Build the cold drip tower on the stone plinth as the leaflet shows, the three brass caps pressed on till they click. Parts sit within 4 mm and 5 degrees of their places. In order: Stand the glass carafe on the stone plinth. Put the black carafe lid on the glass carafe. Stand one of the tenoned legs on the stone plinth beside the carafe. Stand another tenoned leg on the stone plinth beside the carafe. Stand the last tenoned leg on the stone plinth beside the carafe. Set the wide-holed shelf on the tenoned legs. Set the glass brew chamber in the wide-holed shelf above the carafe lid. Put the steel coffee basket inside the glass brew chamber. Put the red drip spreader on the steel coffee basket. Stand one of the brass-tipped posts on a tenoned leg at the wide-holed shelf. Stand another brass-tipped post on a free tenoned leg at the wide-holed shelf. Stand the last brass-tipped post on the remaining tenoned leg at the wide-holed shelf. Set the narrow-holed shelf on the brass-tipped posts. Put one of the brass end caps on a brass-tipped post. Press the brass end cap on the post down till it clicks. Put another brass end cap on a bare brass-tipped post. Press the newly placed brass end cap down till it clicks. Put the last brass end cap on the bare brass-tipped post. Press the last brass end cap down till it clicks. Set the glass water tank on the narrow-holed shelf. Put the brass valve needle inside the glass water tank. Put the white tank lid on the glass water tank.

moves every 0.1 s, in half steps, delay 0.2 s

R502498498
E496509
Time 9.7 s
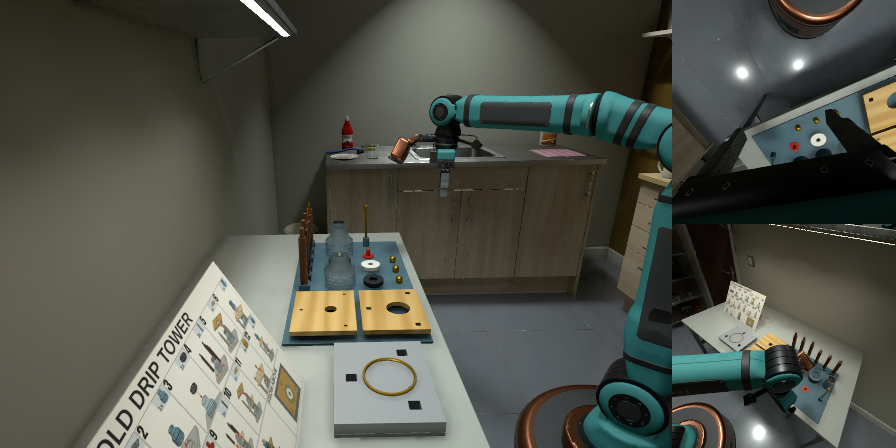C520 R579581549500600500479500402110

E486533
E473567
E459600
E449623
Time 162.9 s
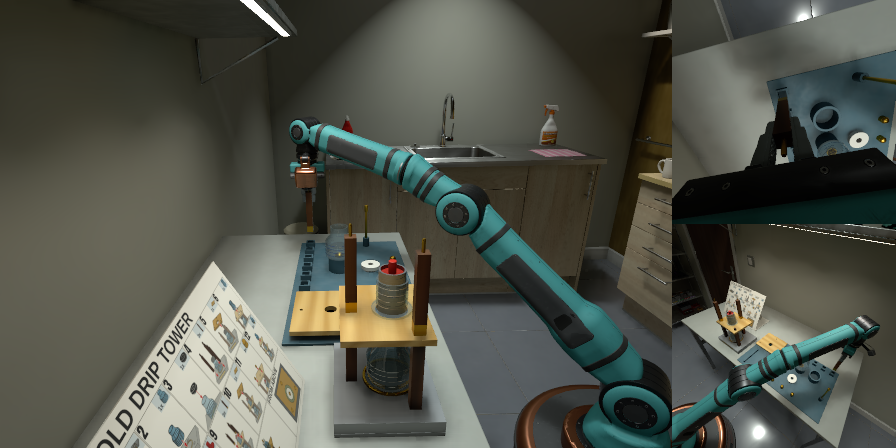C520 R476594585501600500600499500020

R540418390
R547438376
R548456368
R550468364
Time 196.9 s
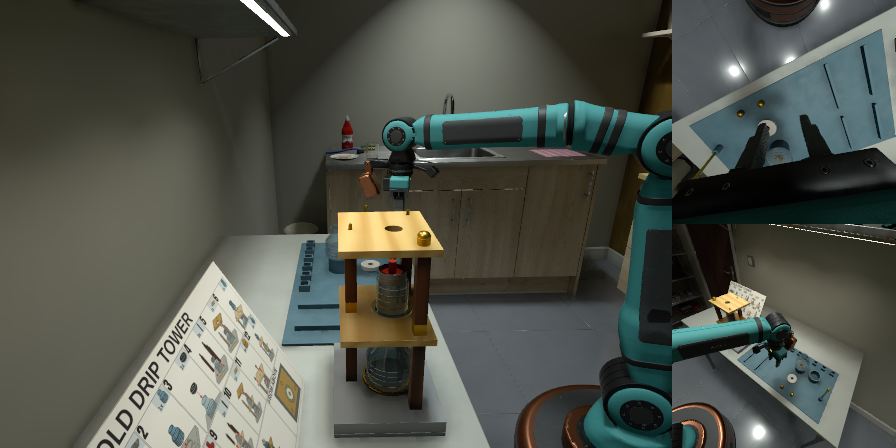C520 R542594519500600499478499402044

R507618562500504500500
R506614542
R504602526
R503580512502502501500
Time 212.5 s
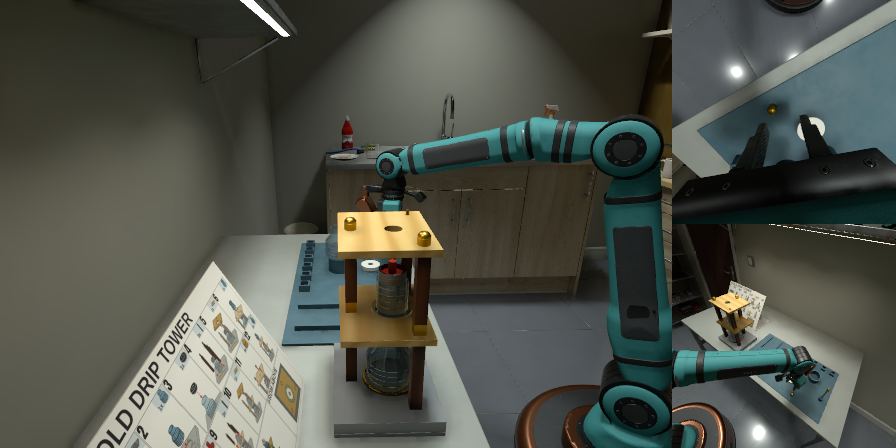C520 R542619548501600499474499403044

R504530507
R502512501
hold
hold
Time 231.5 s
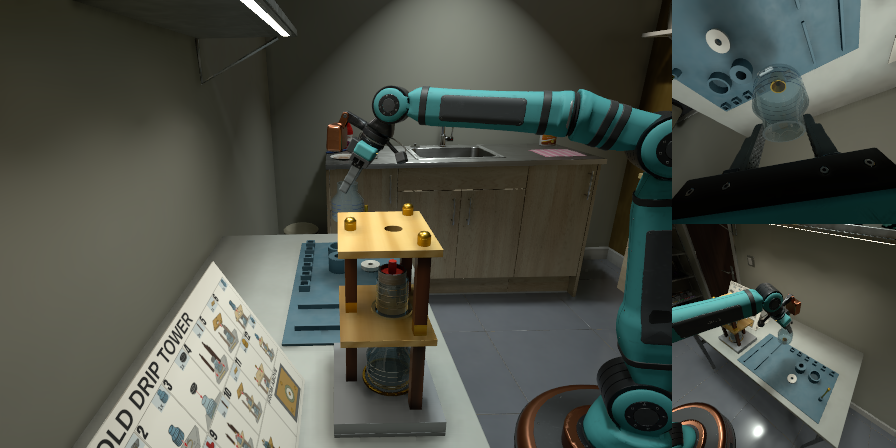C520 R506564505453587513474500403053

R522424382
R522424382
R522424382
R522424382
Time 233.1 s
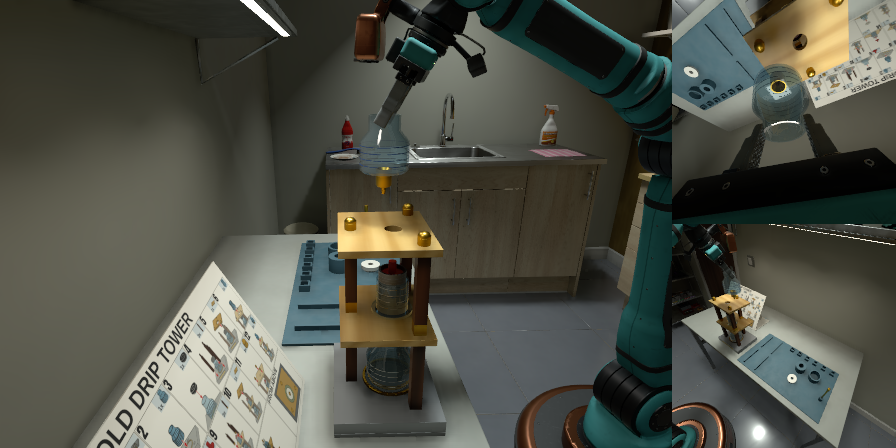C520 R519517426452587513474500403053

R512566451
R508576475
R506568492
R504552499
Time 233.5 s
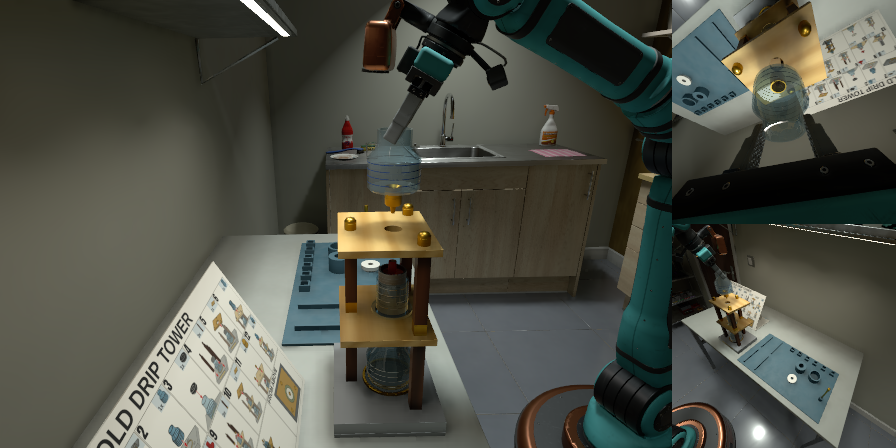C520 R521524413452587513474500403053

R504530501
R504512501
hold
hold
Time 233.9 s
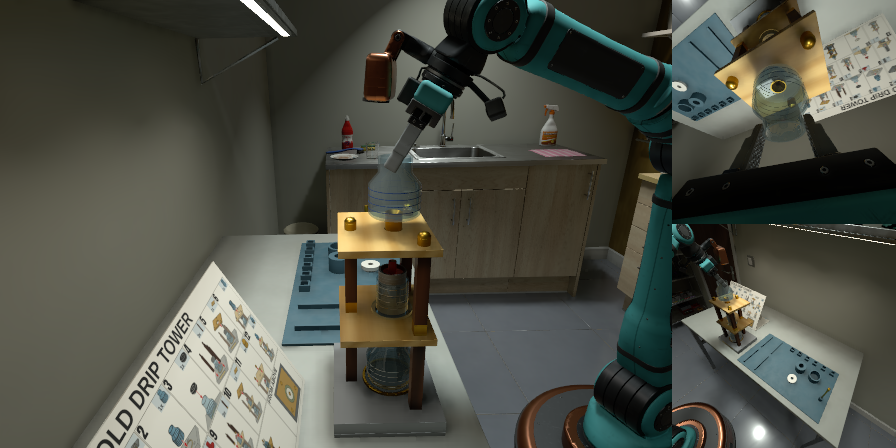C520 R521533412452587513475500403053

R502496501
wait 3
R503496505
hold
hold
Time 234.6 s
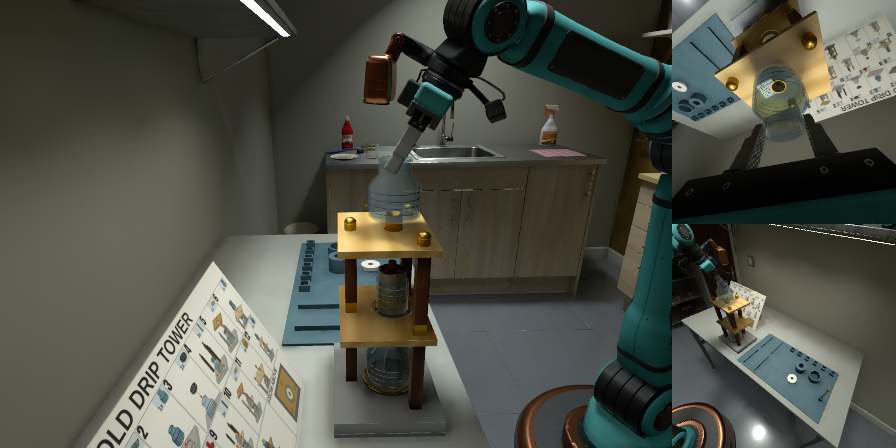C520 R521533412452587513475500403053

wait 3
R502500501
R502506501
R502508501
R502510501
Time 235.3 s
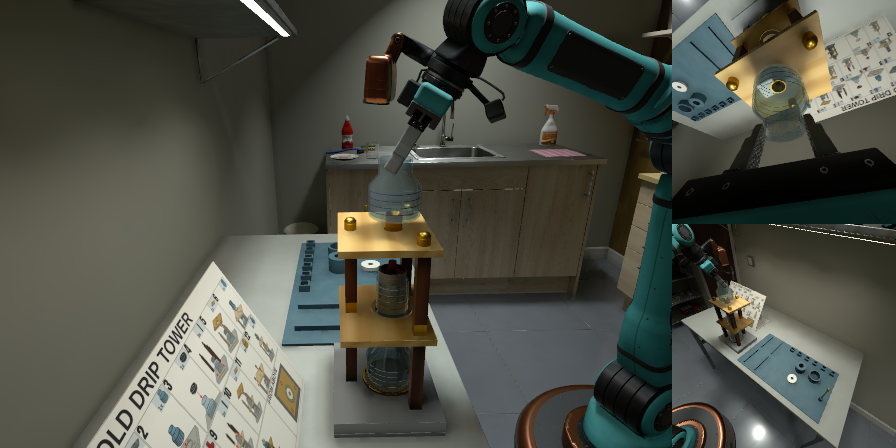C520 R522533413452587512475500403053

R502510501
R503510503
R503510503
R503510503
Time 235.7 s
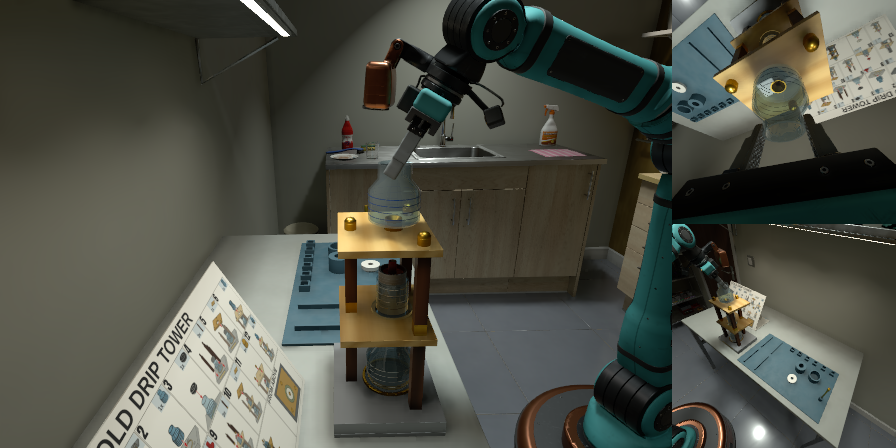C520 R521535412452587512475500403053

R502510501
R502508501
hold
hold
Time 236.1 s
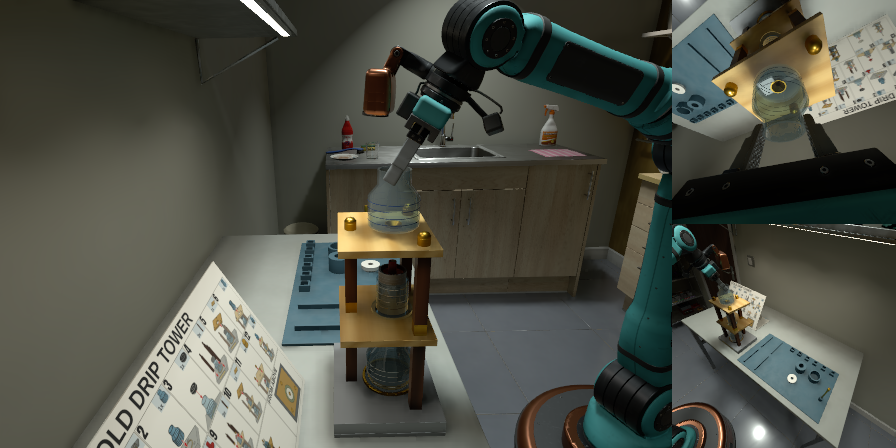C520 R521538413452587512475500403053

hold
R502498501499500498518
hold
hold
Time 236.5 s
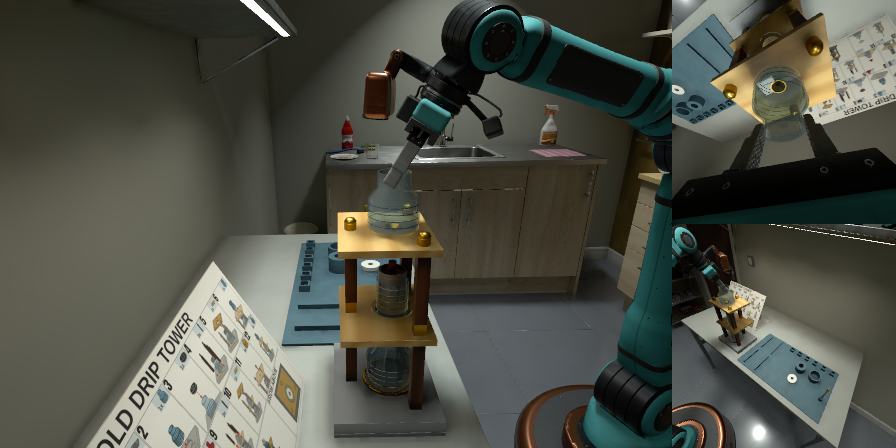C520 R521538413452587512475500403053

hold
R504494501
R504476501
R503454503
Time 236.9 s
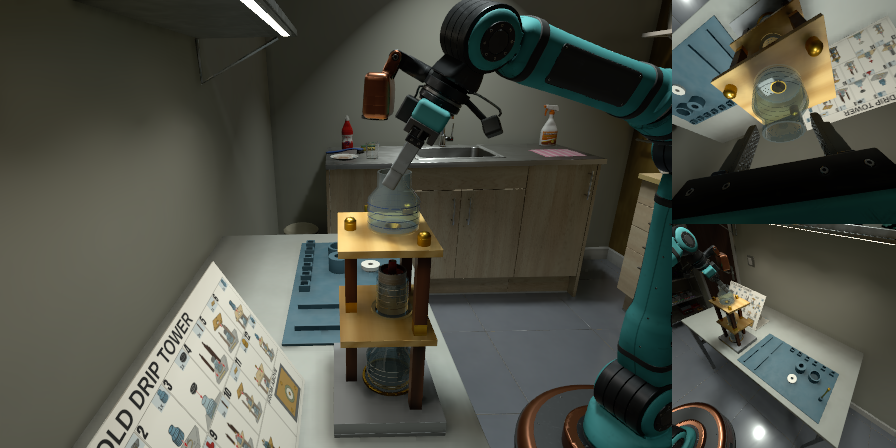C520 R521539413453587512475500403071

R503432518
R502422539
R505438573
R504466602
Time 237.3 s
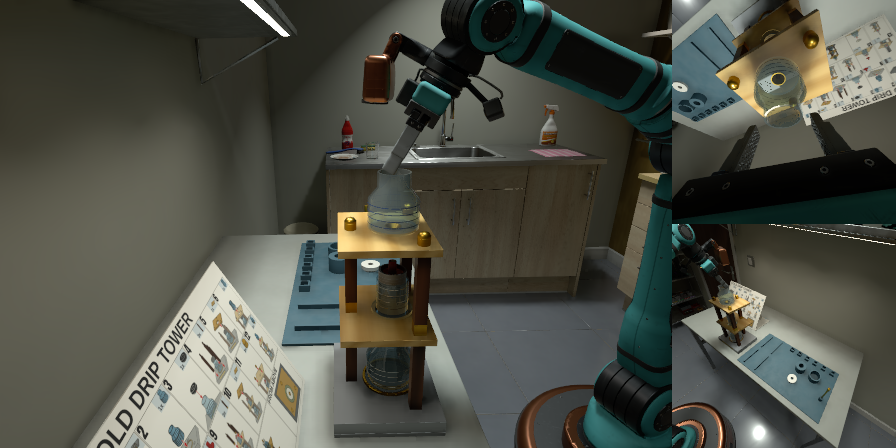C520 R521531414453588512475500403071

R506498625
R504520633
R504536633
R504544633
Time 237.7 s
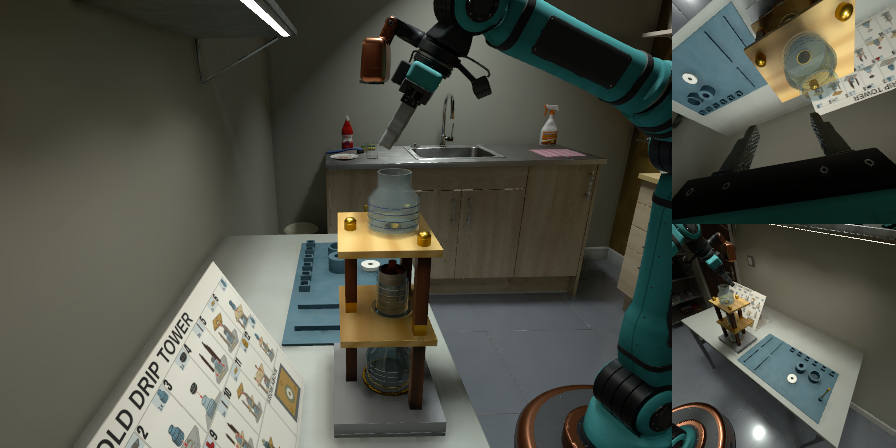C520 R521526430453588512475500403071

R505548631
R506548633501502502466
R503550631
R503548631
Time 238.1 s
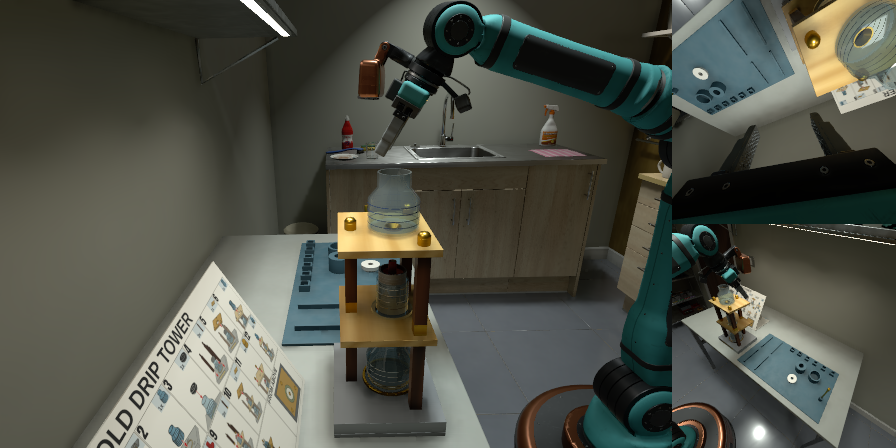C520 R522534452453588512475499403071

R504548631
R504548631
R504548631
R504550631502500499500
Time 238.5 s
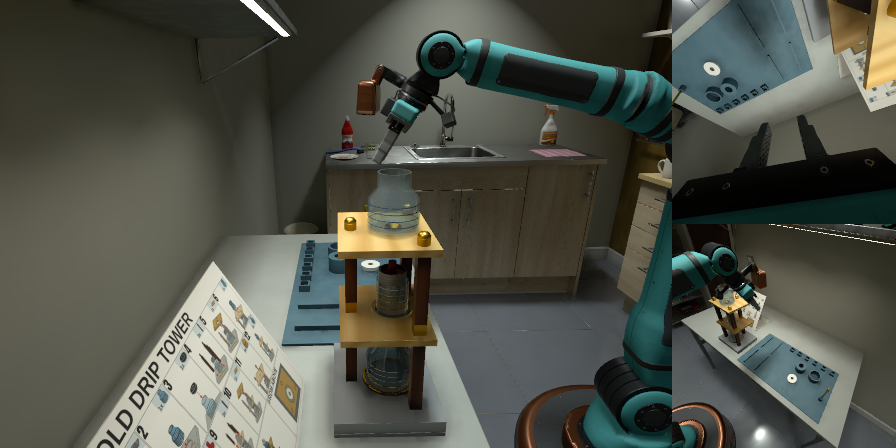C520 R522542474453587512474499403037

R504548631
R504550631
R504548631
R505548629
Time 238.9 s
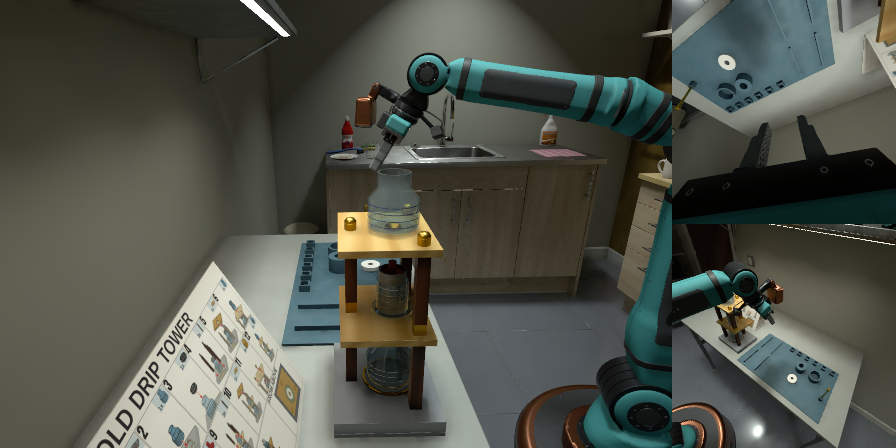C520 R522551497453587512475499403037

R503550629
R505548629
R504548631
R504548631
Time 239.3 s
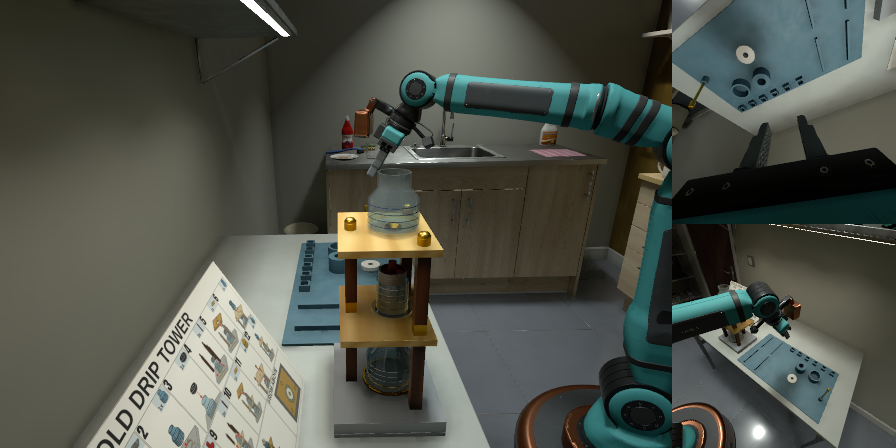C520 R522560518453587512475499403037

R503548629
R503548629
R503548629502500501500
R503550629
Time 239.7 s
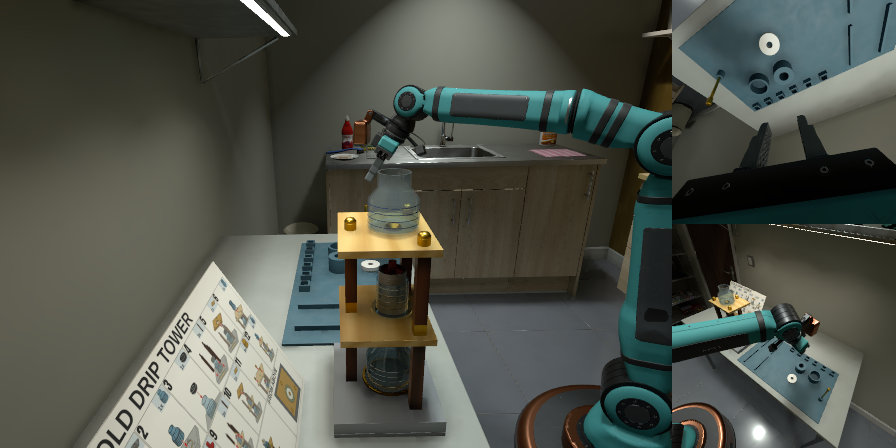C520 R523568541453587512475499403037

R503550629
R503548628
R504552625
R505556621
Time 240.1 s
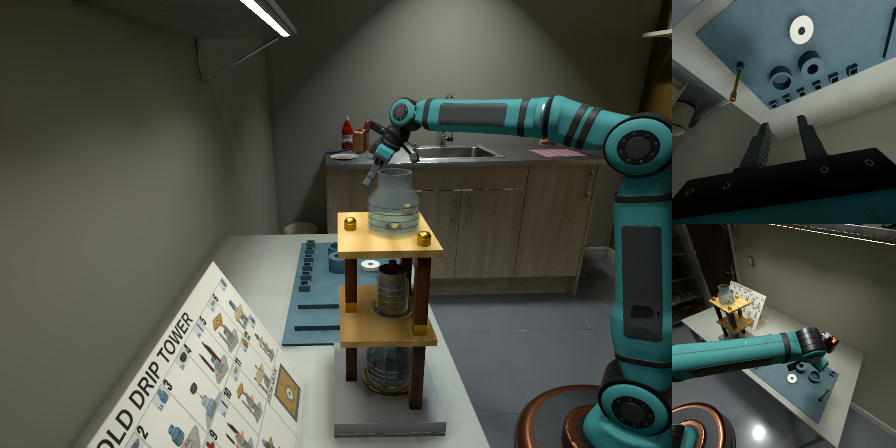C520 R523577563452587512475500403037

R505562604
R503566582
R502560553
R503548528
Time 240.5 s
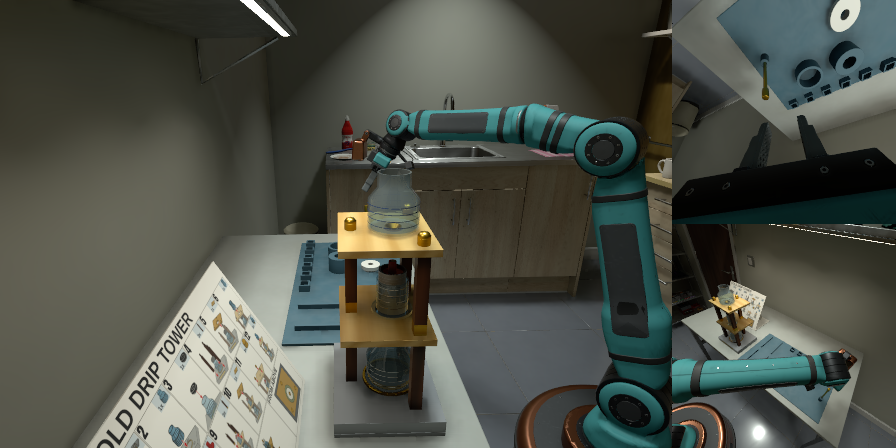C520 R523587583452587512475500403037

R503530512
hold
R501502498
hold
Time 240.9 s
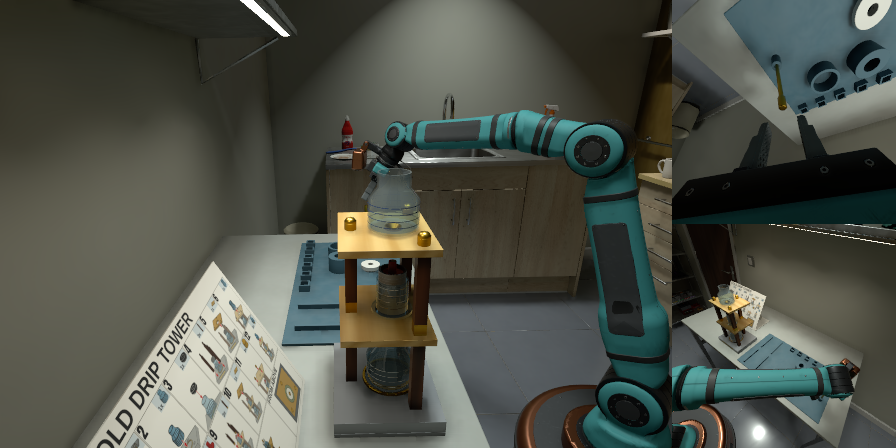C520 R523595588452587512475500403037

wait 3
R501496496
R500496494
hold
hold
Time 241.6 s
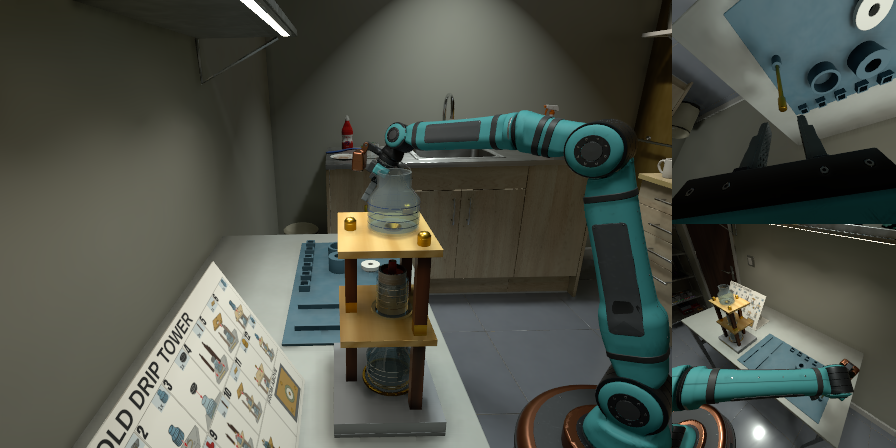C520 R523595588452587513474500403037

hold
R501510498
R501526496
R501540496
R501544498
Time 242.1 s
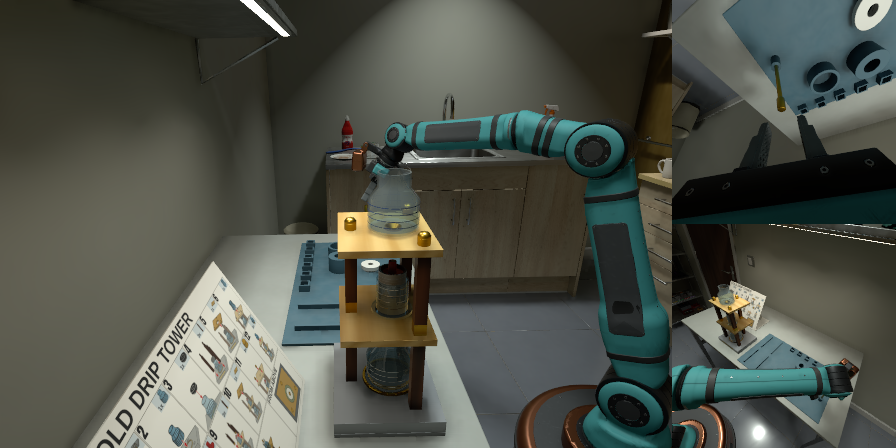C520 R523596588452587513474500403037

R501538498
R501530498
R501516498
hold
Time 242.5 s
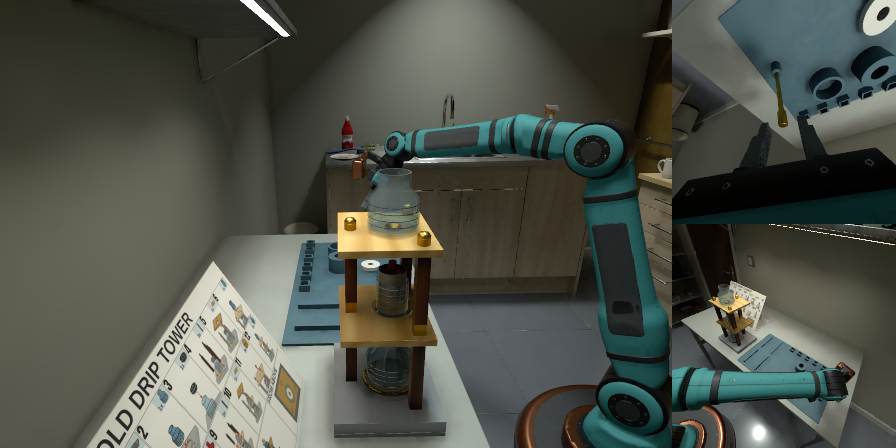C520 R523603587452587513474500403037

hold
hold
R501496498500500500471
hold
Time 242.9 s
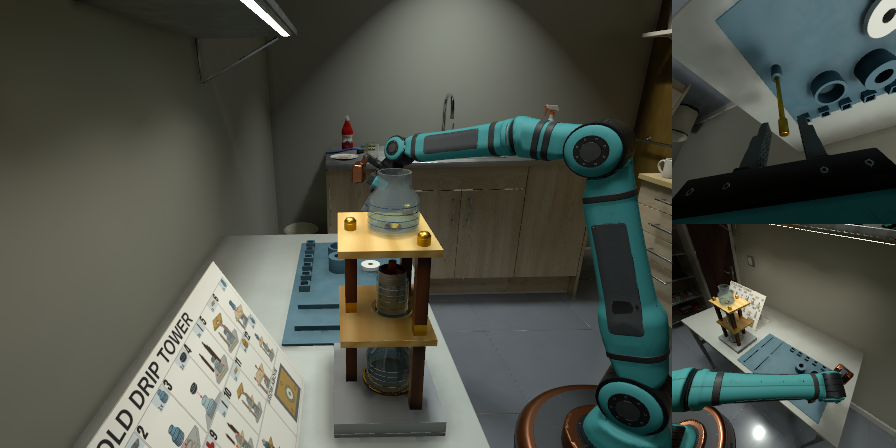C520 R523606587452587513474500403037

hold
hold
R501486498
R501466498
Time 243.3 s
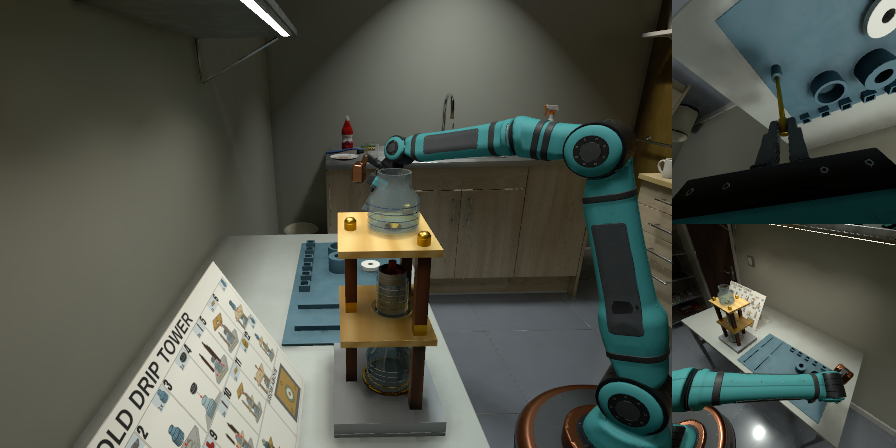C520 R523606587452587512474500403012

R501440496
R502420493
R502404477
R501396450
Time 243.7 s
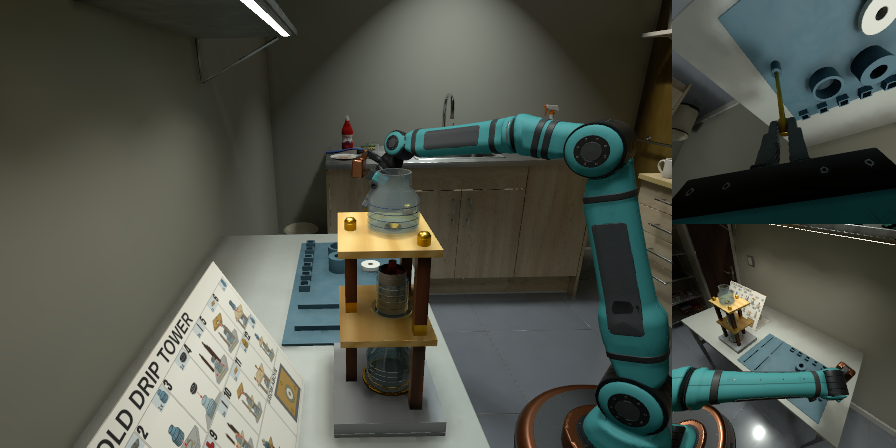C520 R523600587452587512474500403012

R502396421
R502402398501500502500
R502412384
R502422375
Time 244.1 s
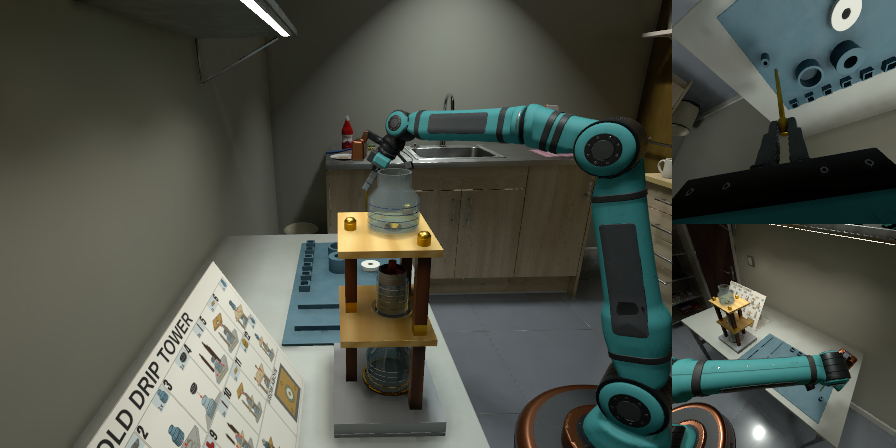C520 R523584579452587513474500403012

R501426373
R503428371
R503428371
R503428371
